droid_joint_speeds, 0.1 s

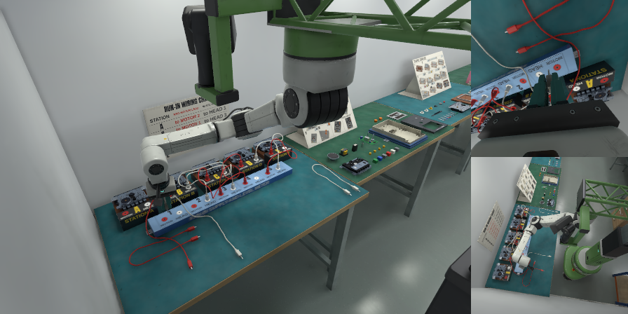R joints 12 59 -92 90 -133 89 -87, 729 283 137, 21 -6 -98, 25 97 0, 12. Torso joints 537. Base. Camera -74 448 812, 73 -43 -53, -54 -84 -5

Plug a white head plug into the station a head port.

[-0.57, 0.16, -0.02, -0.67, -0.69, -0.17, 0.32, 1.00, 0.010, 0.000, 0.000, 0.00]
